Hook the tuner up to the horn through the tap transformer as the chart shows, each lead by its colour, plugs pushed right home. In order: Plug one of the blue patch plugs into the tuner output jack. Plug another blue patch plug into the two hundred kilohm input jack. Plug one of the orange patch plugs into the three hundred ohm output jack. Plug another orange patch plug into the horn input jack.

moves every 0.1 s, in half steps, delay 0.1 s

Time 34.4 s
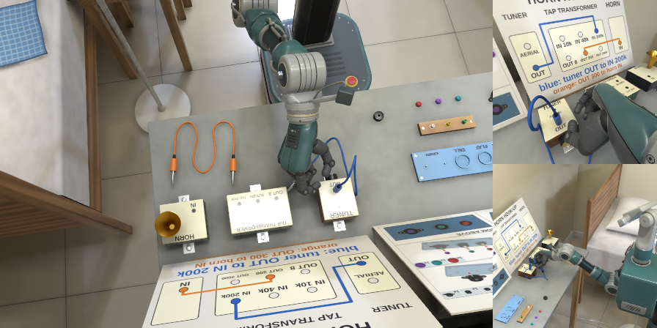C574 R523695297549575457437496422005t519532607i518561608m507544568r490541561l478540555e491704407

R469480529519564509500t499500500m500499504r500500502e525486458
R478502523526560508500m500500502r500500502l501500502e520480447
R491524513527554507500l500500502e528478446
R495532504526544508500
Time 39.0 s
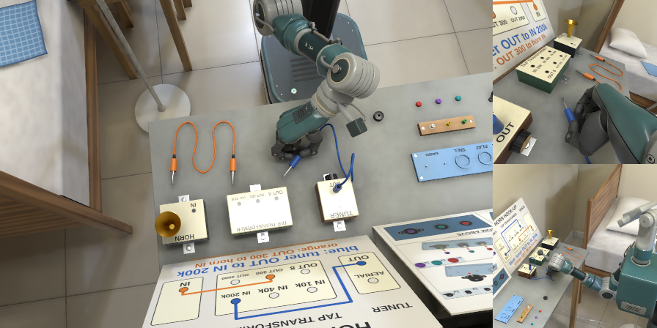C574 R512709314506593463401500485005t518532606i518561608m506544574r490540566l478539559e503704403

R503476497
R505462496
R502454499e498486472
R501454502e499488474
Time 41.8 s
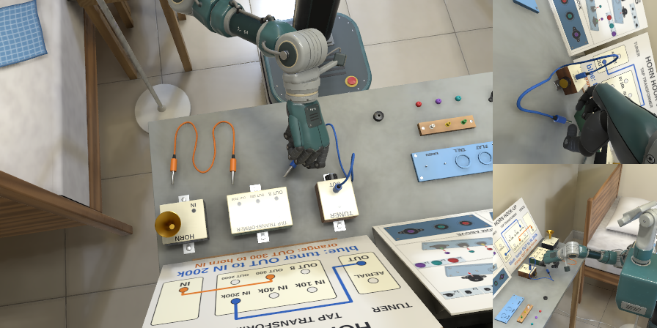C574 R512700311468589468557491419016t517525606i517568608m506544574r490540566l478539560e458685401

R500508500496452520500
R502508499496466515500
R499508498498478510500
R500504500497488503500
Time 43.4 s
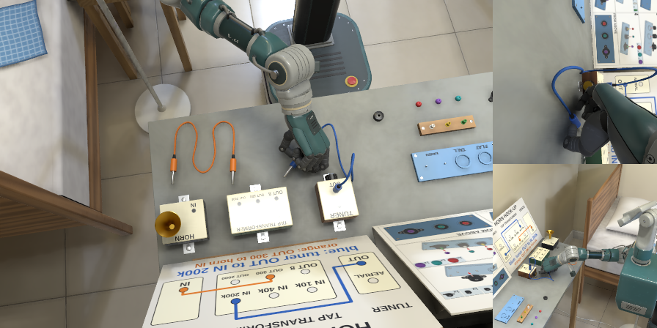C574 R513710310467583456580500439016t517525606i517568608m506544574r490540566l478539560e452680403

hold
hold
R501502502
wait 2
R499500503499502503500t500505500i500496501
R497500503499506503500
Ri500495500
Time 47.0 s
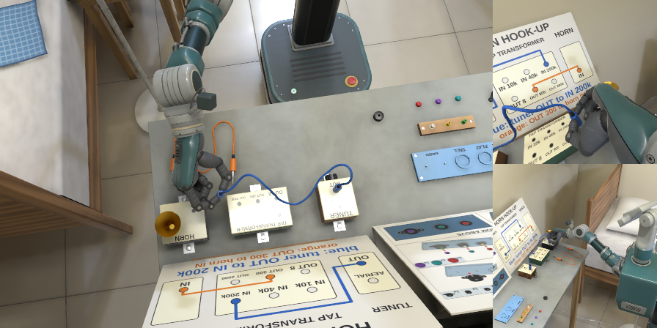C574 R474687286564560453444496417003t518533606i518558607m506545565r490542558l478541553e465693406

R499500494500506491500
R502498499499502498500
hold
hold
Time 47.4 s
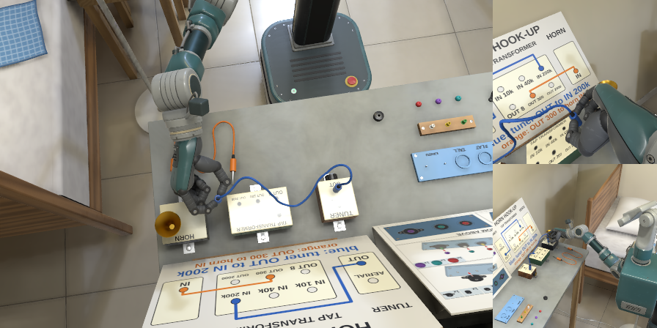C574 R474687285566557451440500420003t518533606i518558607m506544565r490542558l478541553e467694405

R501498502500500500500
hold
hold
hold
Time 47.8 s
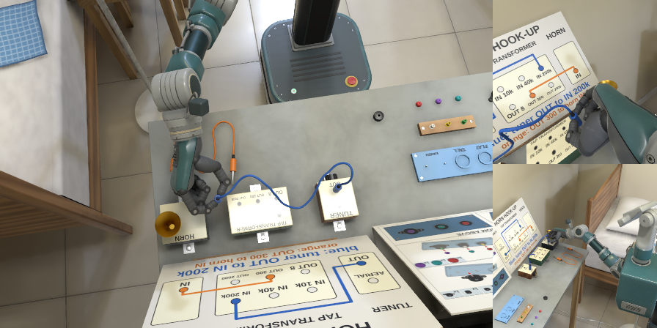C574 R474687285566557451440500420003t518533606i518558607m506544565r490542558l478541553e467694405

hold
hold
hold
hold
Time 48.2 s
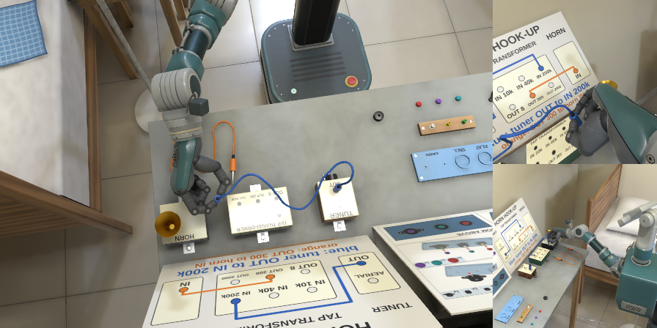C574 R474687285566557451440500420003t518533606i518558607m506544565r490542558l478541553e467694405

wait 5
R516498493499500498500
R529498482497500497500
R540500473497500497500
R543502469497500497500
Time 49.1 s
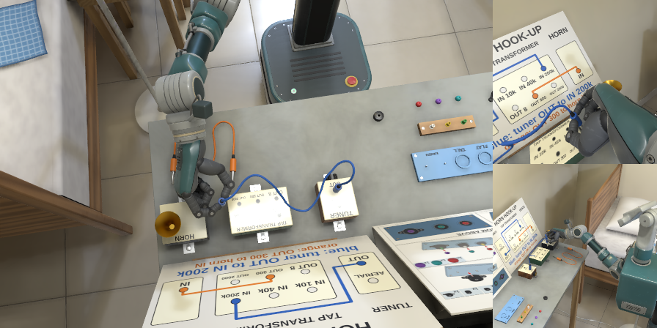C574 R477687282567555450440500420003t518533606i518558607m506544565r490542558l478541553e469694403

R535502475497500497500
R526504484497500497500
R515502493
hold
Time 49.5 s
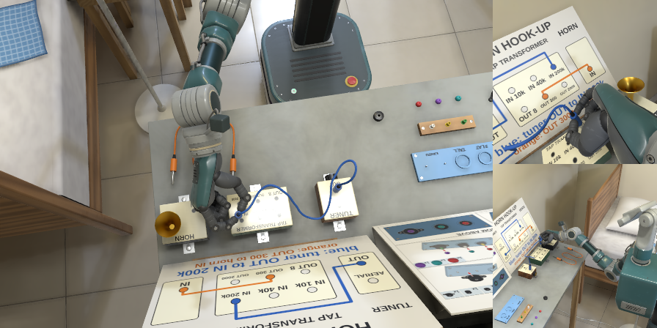C574 R484687277568553449441499419003t518533606i518558607m506544565r490542558l478541553e474694399

hold
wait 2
R503500501
R503504501
R503508501
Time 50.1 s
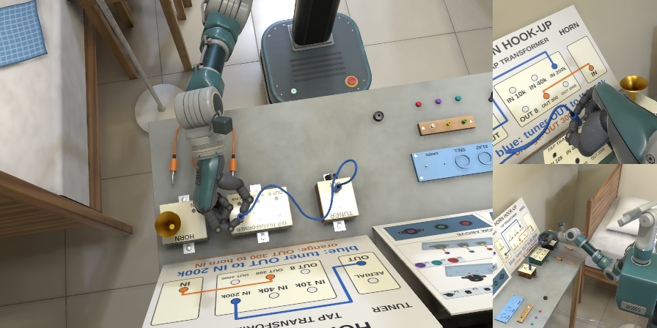C574 R485688276568552449441499420003t518533606i518558607m506544565r490542558l478541553e475695399

R501512502
R501512502
R501512502
hold
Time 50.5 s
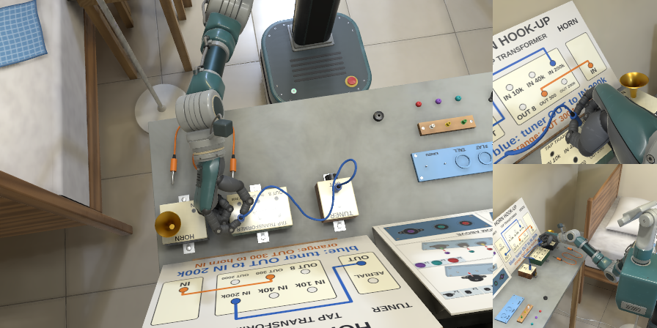C574 R485691276568552449441499420003t518533606i518558607m506544565r490542558l478541553e475695399

R502502504
Rt499500500
hold
hold
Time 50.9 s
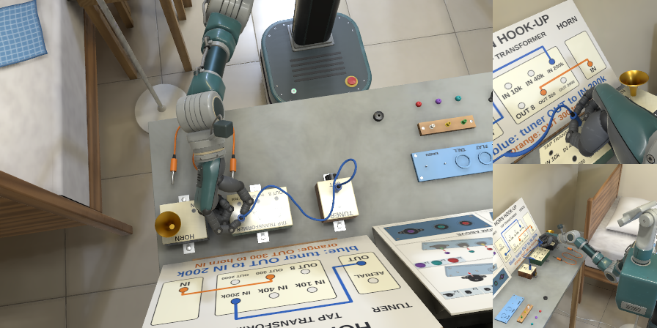C574 R485691276568552449441499420003t517533606i518558607m506544565r490542558l478541553e475695400

Rt500502499i501495498
R501498502501500502500t500504499
R501500502506500508500t500507497i502492496
R502504504514500516500t500509496i502490494m500500499r500501499
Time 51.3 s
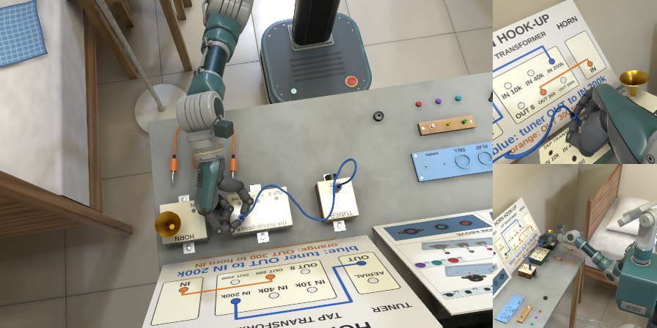C574 R485692276568554450441499420003t517533606i519558608m506544565r490542558l478541553e475695400

R500506504516502521500m500501499l500500499
R500510504516500521500m500501498r500501498
R500516504515500518500t501510495i502489493l500500499
R499518503510500513500t501513494i503487492
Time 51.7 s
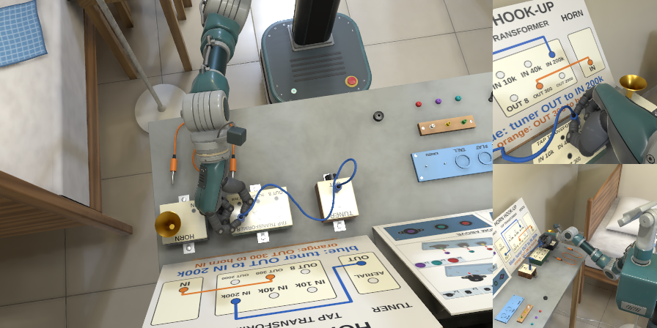C574 R484693277559568456440499420003t517533607i519558608m506545563r490543557l478541552e474693397

R501512502505500506500t501515492i503485491
Rt501517491i504484490
Rt501519489i504482488
Rt501521488i504480487
R502508504
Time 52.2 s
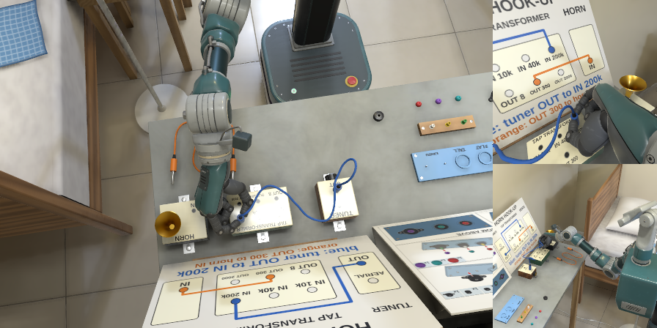C574 R484695277556571458440499420003t518533607i518557608m506545563r490543556l478542551e473692396

R502512504
R503516503t501521487i504481486
R503524503
R502532504
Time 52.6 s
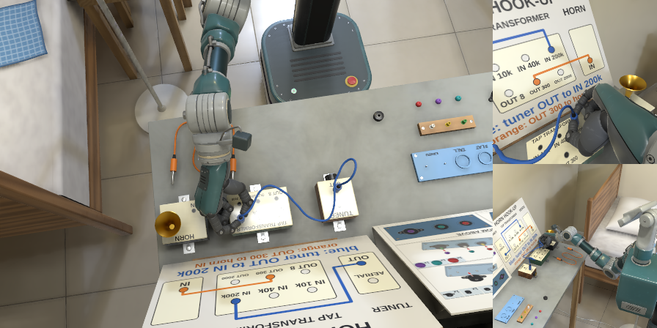C574 R484695277556571457440499420003t518533607i519557608m506545563r490543556l478542551e473692396

R502538505
R504538505
R502528505
hold
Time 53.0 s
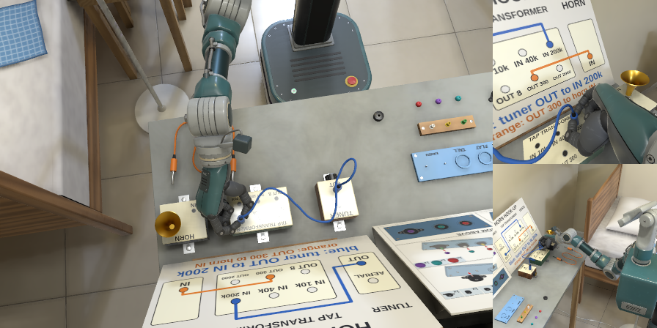C574 R484698276556571457440499420003t520533607i519557607m506545563r490543556l478542551e474693397

Rt501521487i504481488
hold
R502522505t500516491i503485492
R503514503502500499500t499506498i501495498
R503508503500500500500t499499500i499500500
R503502503t499498500i500501500
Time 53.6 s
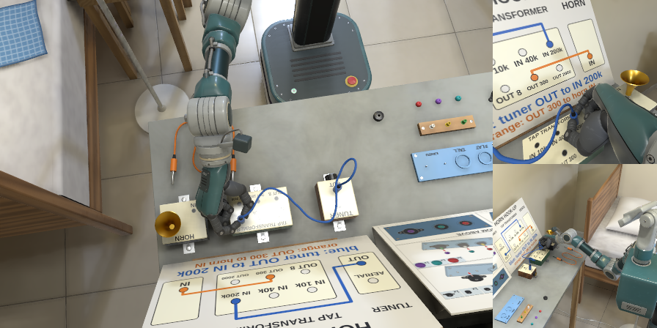C574 R484698277556571457440498420003t521533606i519557608m506545563r490543556l478542551e474693397

R503496501t499497501i499502500
R503492501t500497501i500503500
R500490504t499494501i499507500m500499502r500499501l500499501
R488486512t498492501i499509500m500499505r500498504l500499504
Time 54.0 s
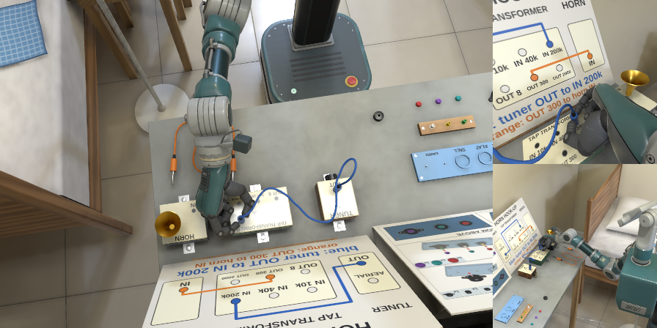C574 R484698277556571457440499420008t520530607i518560608m506545563r490543556l478541551e474693397

R477482522498498501500t498496500m500498507l500499503
R472474526497490508500t498499499m500499507r500499507l501498504
R473466528495478518500m500500506l501498503
R478462528490460531500t499501499l501499503
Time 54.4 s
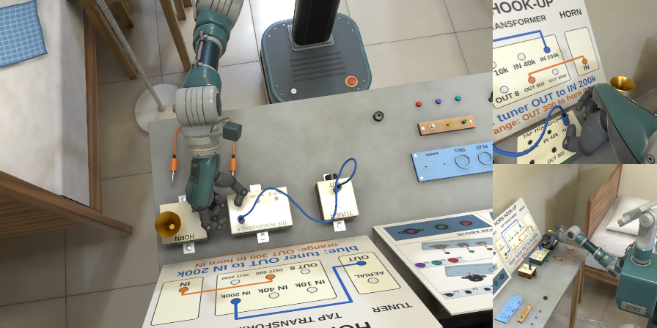C574 R479694281555573459444495417016t518524607i517568608m506543571r490541562l478539556e470692399

R483460530485448540500m500500503r500500502
R487458534481442546500r500500502l500500502
R491458539479438551500m500500501e442458518
R501466546478438552500
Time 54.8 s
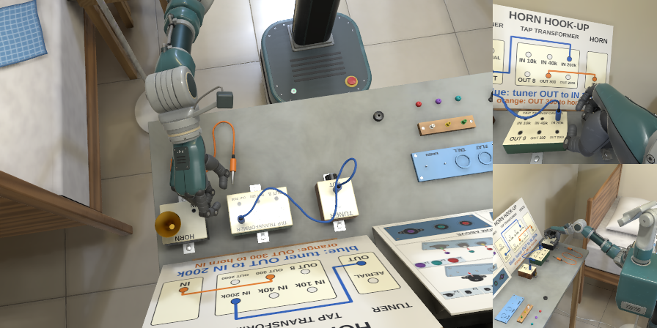C574 R474686288543584468484473405015t517525606i517568608m506543574r490541565l479539558e456684403

R507474549478440552500
R511490554478440552500
R513502553478438552500
R514516551478438552500
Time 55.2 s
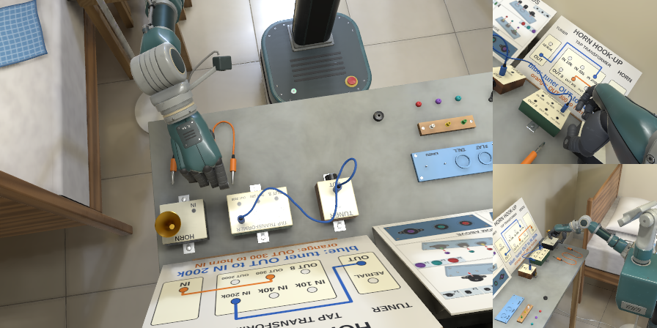C574 R475683298522592468539461417016t517525606i517568608m506543574r490541566l479539559e446677409

R514526546478438552500
R514536540479436551500
R515542533480436549500
R511544524481438541500
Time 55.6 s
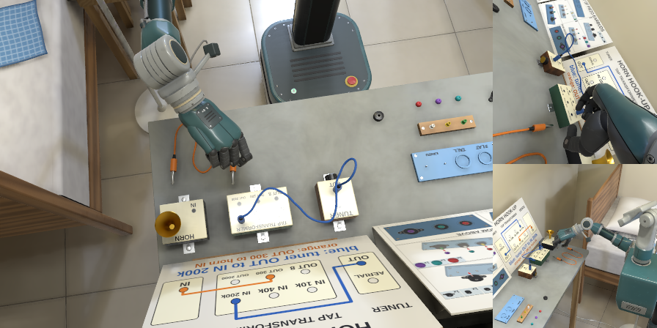C574 R477689307503590457584475452016t517525606i517568608m506543574r490541566l479539559e441673414

R507544516483442536500
R506538508485450531500
R504532505488458523500
R503528501493474514500
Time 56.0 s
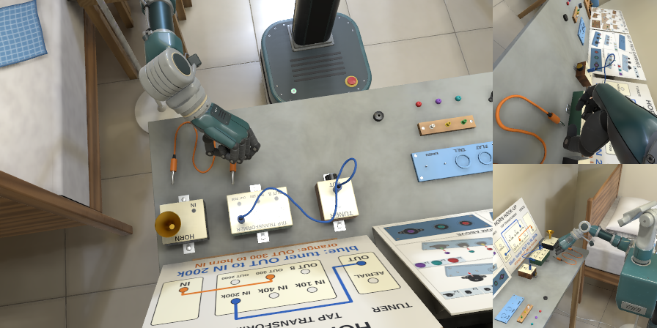C574 R478698309499585447599495491016t517525606i517568608m506543574r490541566l479539559e441672413

R503524501496488506500
R503514501499494503500
hold
hold
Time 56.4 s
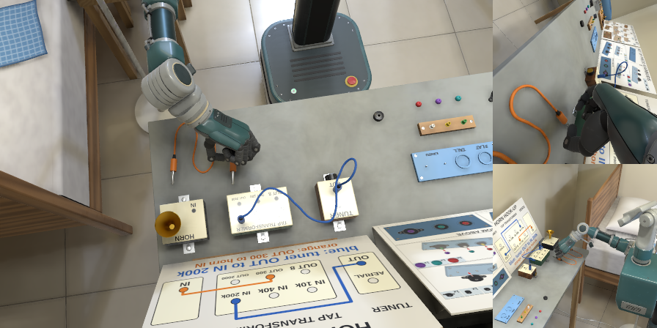C574 R478702308501583445600500501016t517525606i517568608m506543574r490541566l479539559e442673412

R501498502
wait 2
R502510504498500501500
R502522504
R502530504
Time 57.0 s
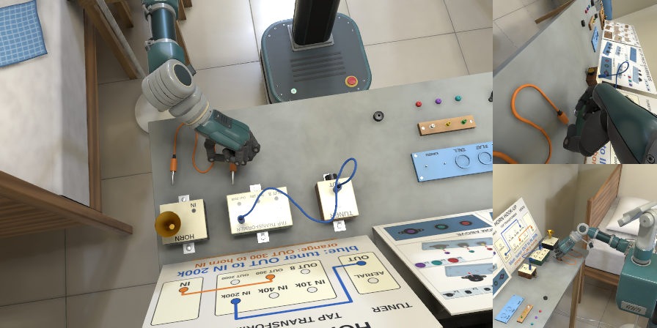C574 R478704309500583444600500501016t517525606i517568608m506543574r490541566l479539559e442673412

R502532504500498500500
R502526505
R502516504
R501506502
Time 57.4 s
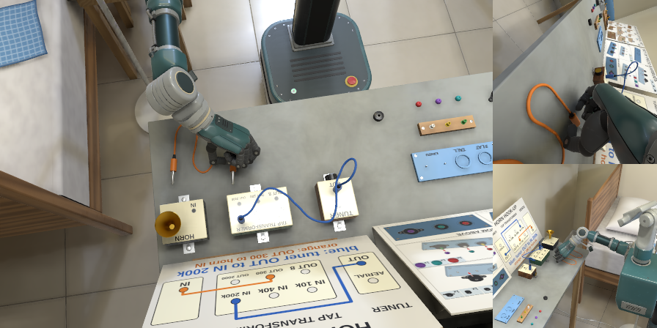C574 R478710309501583444600500502016t517525606i517568608m506543574r490541566l479539559e443676413

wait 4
R501502502
Ri500501500
R501504502
hold
hold
R504500500500502500500t500505500i500496501
R505498498
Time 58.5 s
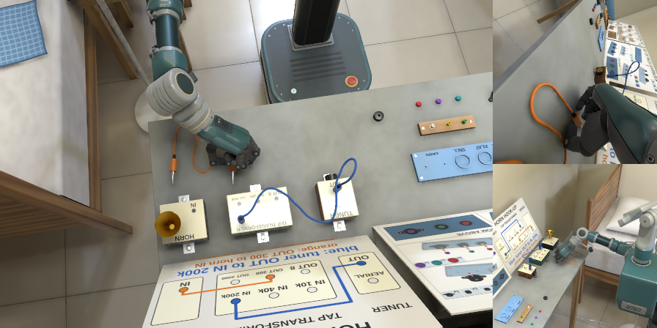C574 R478711309501583444600500501016t517525606i517569607m506543574r490541566l479539559e444676413

Ri500496501
Ri501495500
Ri501495500
Rt501501500i501495500
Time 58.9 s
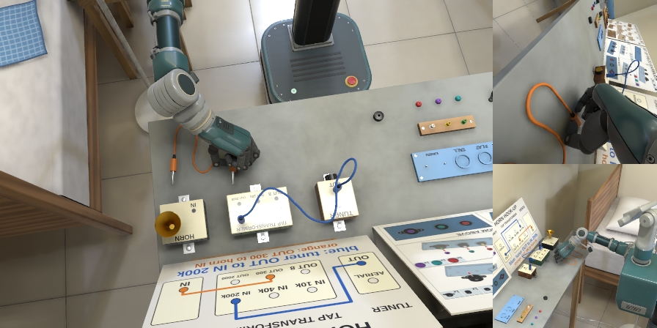C574 R479710308501583444600500501009t517530606i518564608m506543574r490541566l479539559e444677412

Rt500503500i500495500
Rt500503500i500495500
Rt500504500i500495500
Rt500500499i500499500
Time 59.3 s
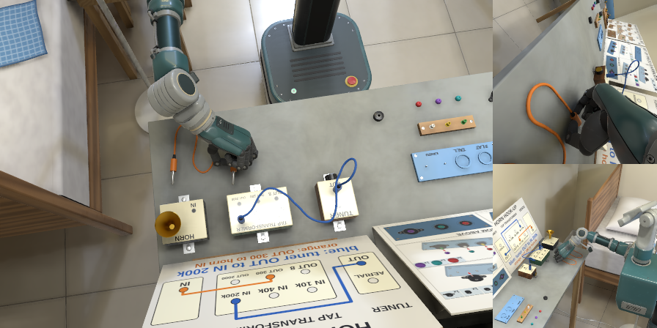C574 R479710308501583444600500501004t517532606i518559608m506543574r490541566l479539559e444677412

R501498502500502500500t501503498i501497498m500500498r500500499l500501499
R501490502502508499500t501506496i501494496m500500497r500500497l501501498
R501478502503514497500t501506497i501495497m500500497l501501497
R503472501505526491500t500502499i500497498m500500497r500500497
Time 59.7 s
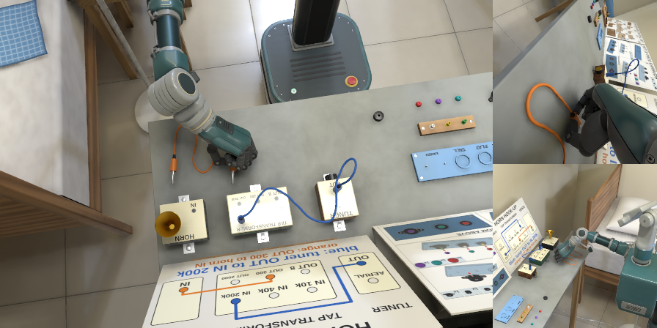C574 R479710308499583445600499498002t518533606i519558607m506543573r490541565l479539558e444676413

R502474499508540483500t500501499m500500497r500500497l500500498
R500472500511552475500m500500497l500500498
R501470502512560468500m500500497r500500497l500500498e504516524
R501468502512566464500m500500497l500501498e512524525
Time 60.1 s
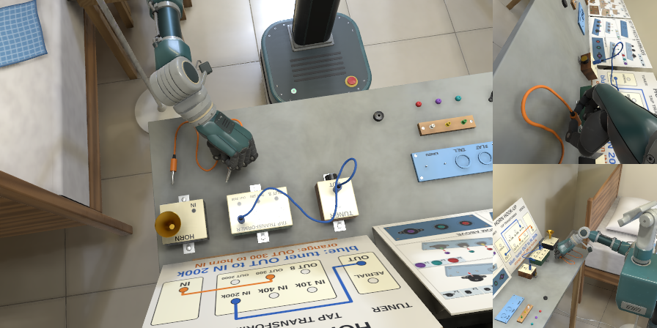C574 R478705308495587451595488470002t518533606i518558607m506544569r491541561l479540555e443676416

R503466501512568459500t500502499i501496498m500500497r499500497l500501498
R503466501511566456500t500503499i501495498m500500497r499501498l500501498
R501466502509564452500t500504498r500501498
R501466502510564449500t500505497i501494497m500501498r500501498l500501499
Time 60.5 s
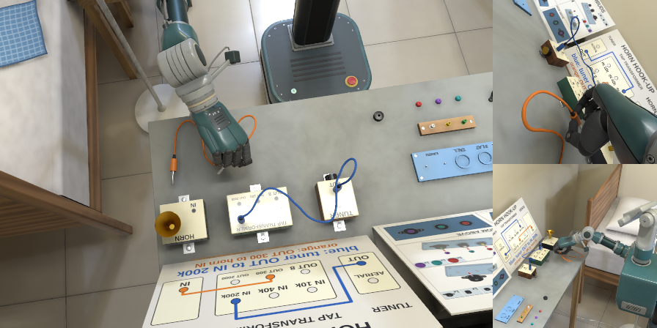C574 R478698309501592461563469429002t518533606i519558607m507544565r490541558l479541553e446682421

R501466502509562448500t500506497i501493496r500501498l500501499e556554507
R503468501506562447500e569558502
R503468501506560447500t500507497i501491496m500501499r500501499e574554495
R503466503505560447500r500501499
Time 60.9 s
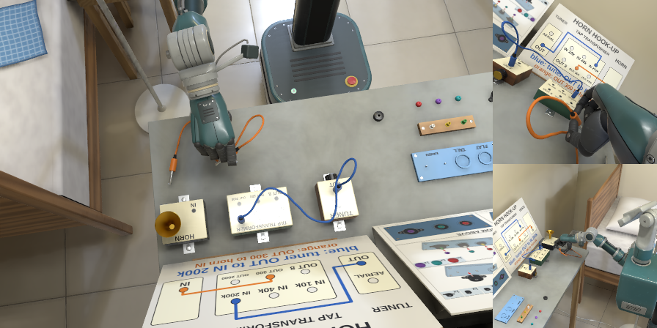C574 R478691309521590462509460409003t518534606i518558608m507545563r490542556l478542551e457693423

R503468503504560446500
R504468500501560445500
R505468498499558445500
R507470497497554451500
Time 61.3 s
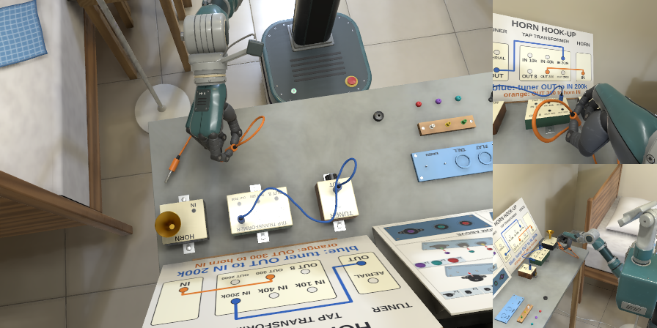C574 R479684309537579452454470416003t517533606i518558608m506545563r490543556l478542551e476703420

R509472496497550455500t501508496e576514470
R511478495495542460500e540506482
R510484493495534469500e512500492
R507492492495526478500t500506497i501493497e499498498
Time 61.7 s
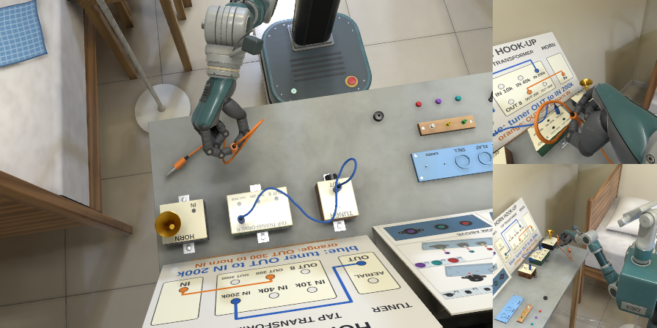C574 R481678307542564435421491440003t518533606i518558608m506545563r490543556l478542551e492707414

R507496492495518485500t500504498i501495498e494498501
R507500497498510490500m500499501r500500501e494500501
Rm500499502l501499501
Rr500500502
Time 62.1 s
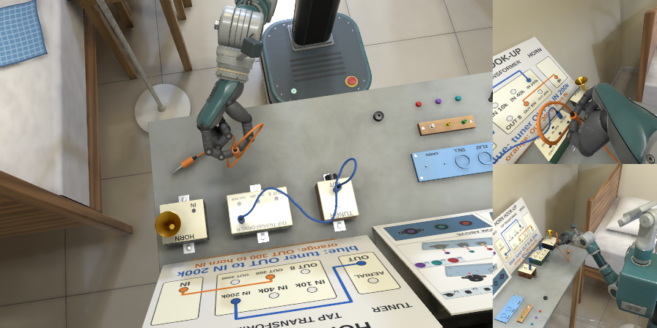C574 R482677305540556428412501452003t517533606i518558609m506545563r490543556l478542551e491706414

hold
hold
R509498487
R517498470498500501500
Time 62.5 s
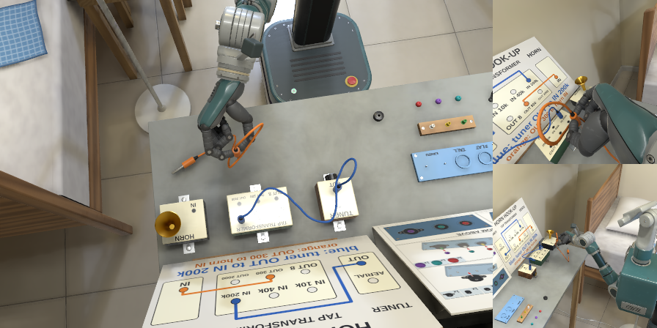C574 R482677305540556428412501452003t517533606i518558609m506544565r490543558l479541552e491706414

R528500454
R532500446498500501500e500488462
R532504444e484484465
R527514448e496488471
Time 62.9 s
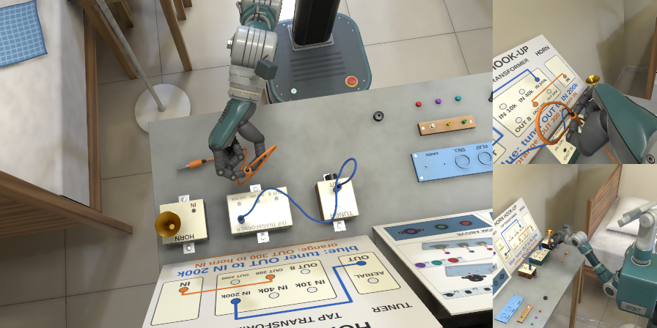C574 R488677294540556427412500452003t517533606i518558609m506544565r490543558l479541552e493705407

R523530463498500501500t501505498i501494497r500500499e510498489
R517542479t501506497i501493496m500500499l500501499e512506508
R507542492497500499500t501507497e507508516
R502532499t500504498i501495497m500501499r499500499
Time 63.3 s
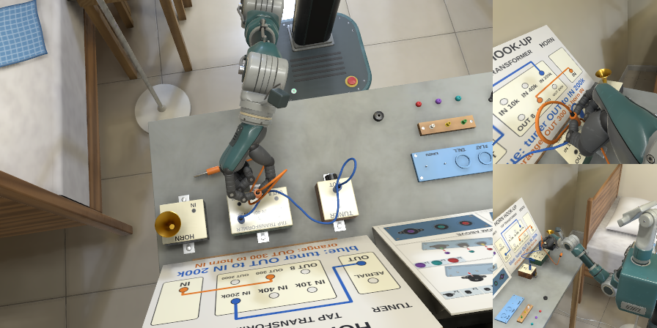C574 R492684286540555427412499452003t517533607i518558608m506544564r490543557l479541552e494704405

R500518504i501495498
Rm500500501r499500500l500499501
R501498502r500500501
hold
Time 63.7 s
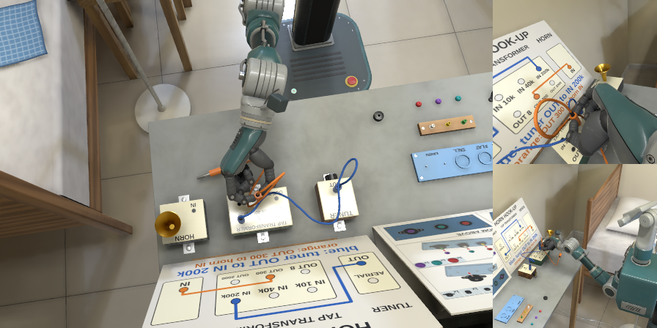C574 R492688286540555426412500452003t517533607i518558609m506545564r489543557l478541552e495705407

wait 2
R501500502
R501502502
R499506503
R502510504
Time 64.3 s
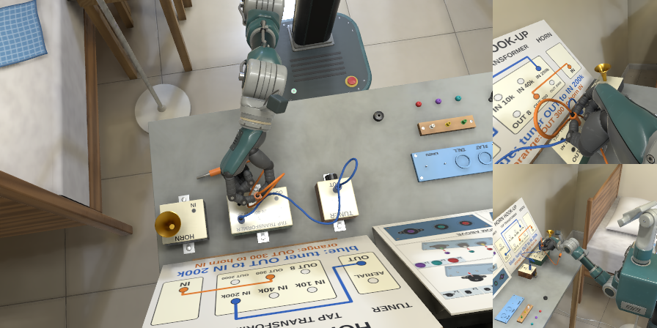C574 R492688286540555426412500452003t517533607i518558609m506545565r490542558l478541552e495705407

R502512504e492502506
R501512502e484500507
R501508502e486498504
Re495500502
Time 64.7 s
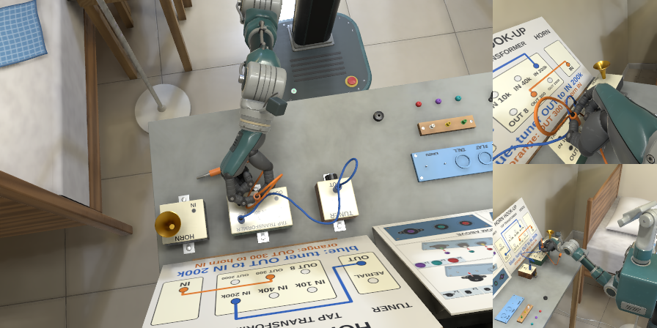C574 R491691286540555426412500452003t517533607i518558609m506545565r490542558l478541552e493705408

hold
hold
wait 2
R501500502509500505500t501506497i501493496m500500501l501500501
R501504502518500510500t502510495i502490494l501500500
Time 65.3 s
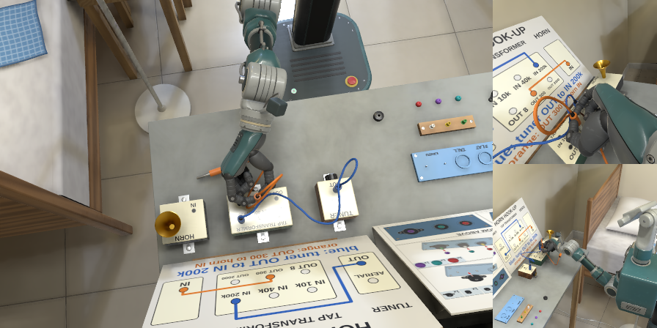C574 R492691286540555426412500452003t517533607i518558609m506545565r490542558l478541552e493705409

R503508501521500512500i502489494m500500499r500500499l500501499
R503510503521502512500
R503514503518502510500r500501498
R502516504513500505500t500512494i502488493m500500499
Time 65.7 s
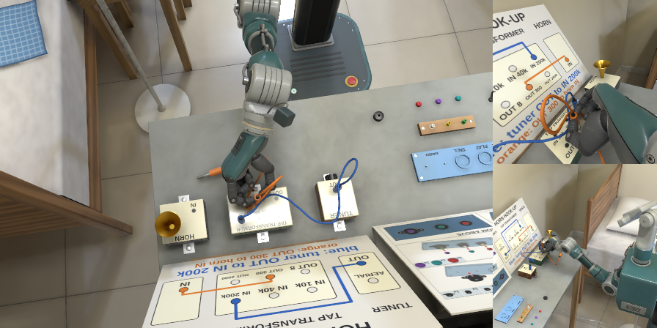C574 R491693286535567434412499453003t518533607i518557608m507545564r490542557l478542552e492703404

R502514504508500503500t501514493i503487492
Rt501516492i504485491
Rt501518490i504483489
Rt501519489i504481488
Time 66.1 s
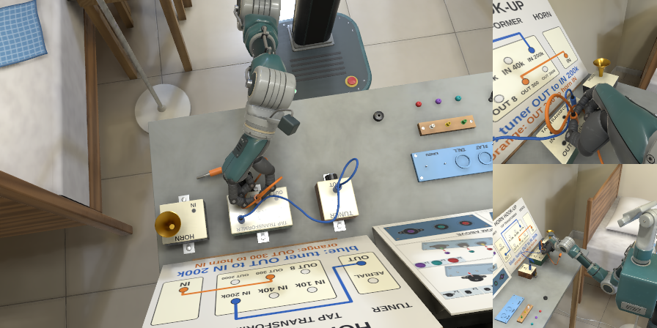C574 R491695287532572438412499453002t519534606i518558608m507545563r490543556l478542551e492702402

Rt502521487i505480486
R503508503
R503514503m500501499
R502522504
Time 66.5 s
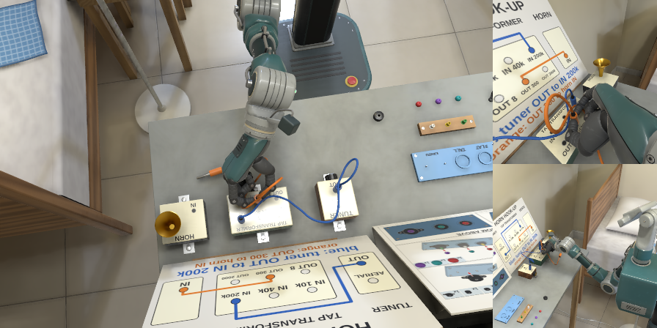C574 R491695287532572438412499453002t519534607i518557608m507545563r490543556l478542551e492702402

R502528504
R503534503
R503538503
R503528503
